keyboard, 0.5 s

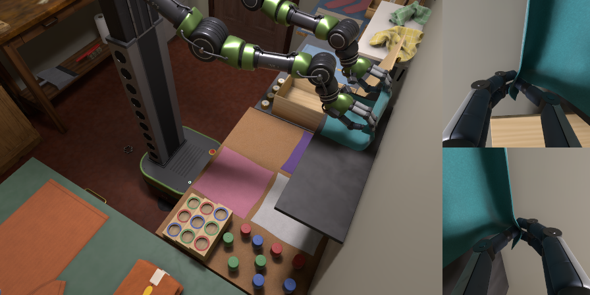R 442 702 587, 81 33 -49, 28 -94 -17, 0, tips 0 -2 145, 12 8 147, -12 8 147. L 542 701 752, 81 33 -49, -28 94 17, 0, tips 0 3 145, 12 -7 147, -12 -7 147. Base. Camera 1909, 0 81 59, 100 1 0

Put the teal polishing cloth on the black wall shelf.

R> d1 f3 s1 L> d1 f4
